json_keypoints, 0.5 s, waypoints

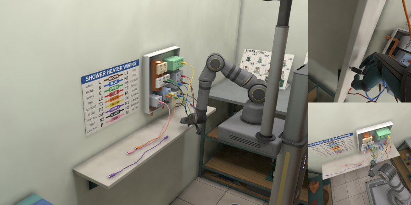R 444 33 27, 24 -83 -51, 95 31 -6, 12, tips 14 23 90, 14 57 91, 5 36 62. Base. Camera -478 1497 835, 59 -72 -37, -77 -63 1
{"arm": {"points": [415.3, 132.1, 88.1, 428.9, 28.2, 27.5, 458.8, 37.9, 25.7], "thumb": [14.0, 22.6, 90.5], "index": [14.3, 56.9, 91.4], "middle": [5.2, 36.5, 62.0]}, "base": [0.0, 0.0, 0.000]}

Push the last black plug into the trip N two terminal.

{"arm": {"points": [415.2, 132.2, 88.0, 432.2, 29.4, 27.2, 455.2, 36.9, 25.9], "thumb": [14.0, 27.4, 90.5], "index": [14.6, 52.1, 91.7], "middle": [5.1, 36.7, 61.3]}, "base": [0.0, -0.1, 0.000]}
